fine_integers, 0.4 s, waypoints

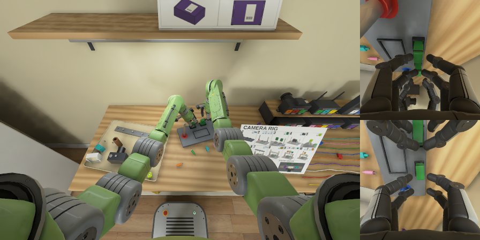R 666 -185 941, 0 0 -100, 96 29 0, 28, tips 18 -22 147, 18 22 146, -18 22 146, -18 -22 147. L 642 -96 924, 16 -47 -87, 95 30 1, 25, tips 18 20 145, 18 -21 146, -18 -10 143, -18 11 142. Base. Head 0 52. Camera 111 -1 1625, 61 0 -79, 0 -100 0
66572,-18486,94065,18705,25238,9,2847,1797,-2223,14674,1842,2224,14647,-1842,2217,14641,-1842,-2169,14664,64226,-9565,92390,15879,21704,-4153,2526,1780,2016,14514,1842,-2110,14551,-1842,-1025,14251,-1842,1067,14241,0,0,0,7,9088

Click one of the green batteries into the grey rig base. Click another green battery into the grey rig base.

66522,-18373,94162,18697,25237,16,2856,1799,-2222,14678,1842,2265,14656,-1842,2226,14636,-1842,-2196,14672,66243,-4323,94284,14863,22306,-3877,2633,1880,2149,14635,1842,-2119,14569,-1842,-2135,14661,-1842,2079,14653,0,1,-2,12,9088
